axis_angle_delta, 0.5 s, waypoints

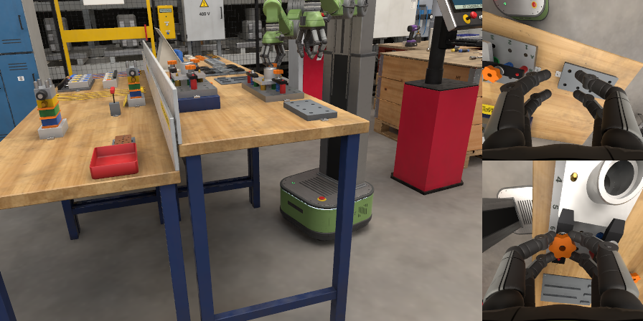R 391 25 990, 0 0 -100, 100 -5 0, 16, tips 19 -16 145, 18 16 145, -18 16 145, -18 -17 145. L 472 390 1068, 0 0 -100, 0 100 0, 36, tips 19 26 146, 18 -26 146, -18 -27 147, -18 27 147. Base. Camera 1422 1514 1225, -46 -81 -37, -86 50 -4

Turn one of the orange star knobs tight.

right position: -0.1 -0.1 0.2; rotation: 0.00 0.00 -1.00 23.0; gripper: 2.5; thumb: 0.0 -0.6 0.0; index: 0.0 0.5 0.1; middle: 0.0 0.5 0.1; ring: 0.0 -0.5 0.1
left position: 0.0 -0.1 0.1; rotation: 0.49 -0.55 -0.67 0.3; gripper: 3.6; thumb: 0.0 0.0 0.0; index: 0.0 0.0 0.0; middle: 0.0 0.0 0.0; ring: 0.0 0.1 0.0
base: 0.0 0.1 0.0
